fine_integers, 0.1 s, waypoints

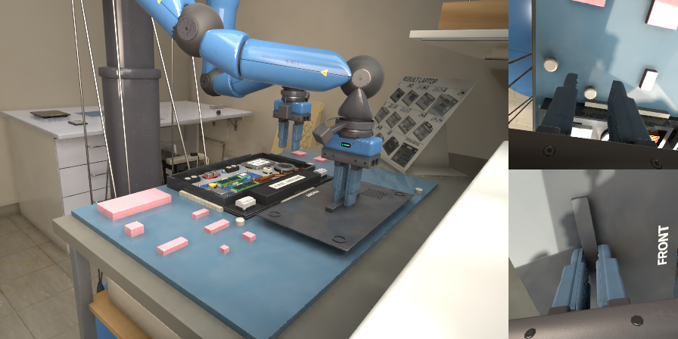R 617 12 39, 0 0 -100, -100 -1 0, 13. L 339 216 61, 0 0 -100, 100 2 0, 34. Base. Camera 879 -573 277, -62 73 -30, 75 66 5
61691,1234,3921,22346,-22082,-56,1336,33859,21631,6071,22021,22369,-15,3354,0,0,0

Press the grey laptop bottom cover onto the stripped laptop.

61572,1205,4386,22357,-22092,-46,8,33866,21576,6034,21986,22463,-78,3355,41,2,-1
